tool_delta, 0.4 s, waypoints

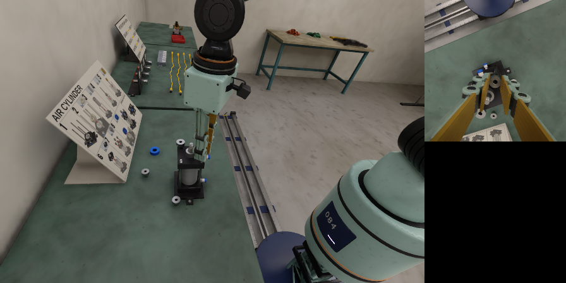R 23 390 422, 0 100 1, -35 1 -93, 24. Camera 1433, 8 64 76, 99 -12 0

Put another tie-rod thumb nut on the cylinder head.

R500500503500500500491
